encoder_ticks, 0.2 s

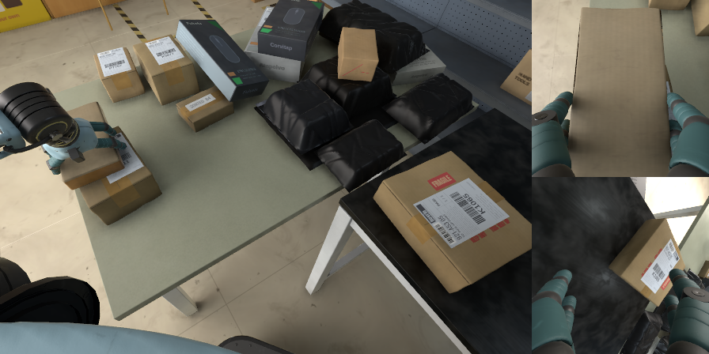R joints 83 76 -84 67 119 -93 -99, 459 -457 192, 0 52 -86, 0 86 52, 112, tips 18 -66 131, 19 66 131, -19 66 131, -19 -66 131. L joints 109 108 -123 123 -132 71 -16, 384 524 117, 32 38 -87, 76 -65 0, 108, tips 19 61 131, 19 -63 131, -19 -69 128, -19 68 129. Torso joints 649. Camera 121 23 600, 54 19 -82, 32 -95 0
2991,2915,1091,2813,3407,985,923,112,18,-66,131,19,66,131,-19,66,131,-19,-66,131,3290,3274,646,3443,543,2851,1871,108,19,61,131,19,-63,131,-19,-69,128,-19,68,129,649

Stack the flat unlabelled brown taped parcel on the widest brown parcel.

2991,2915,1091,2814,3407,986,923,112,19,-66,131,19,66,131,-19,66,131,-19,-66,132,3290,3278,650,3446,545,2854,1868,93,19,48,134,19,-43,136,-19,-55,133,-19,56,134,649
